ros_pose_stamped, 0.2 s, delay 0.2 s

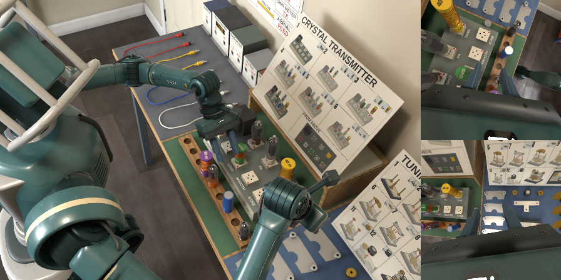R 519 -329 272, 53 14 -83, 26 -97 0, 48. L 467 -29 163, 9 -50 -86, -99 -17 -1, 41. Base. Camera 118 -671 1080, 27 59 -76, 91 -42 0
right_pose: {position: {x: 0.5193, y: -0.3288, z: 0.2716}, orientation: {x: -0.949, y: -0.125, z: -0.286, w: 0.038}}
right_gripper: {position: 0.0481}
left_pose: {position: {x: 0.4669, y: -0.0293, z: 0.1627}, orientation: {x: 0.736, y: -0.623, z: 0.203, w: 0.167}}
left_gripper: {position: 0.0410}
base: {forward: 0.0000, left: 0.0000, turn_left: 0.000}

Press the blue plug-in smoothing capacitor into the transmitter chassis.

right_pose: {position: {x: 0.5192, y: -0.3288, z: 0.2716}, orientation: {x: -0.949, y: -0.125, z: -0.286, w: 0.039}}
left_pose: {position: {x: 0.4372, y: -0.1097, z: 0.1389}, orientation: {x: 0.761, y: -0.589, z: 0.216, w: 0.163}}
base: {forward: -0.0001, left: 0.0002, turn_left: 0.000}
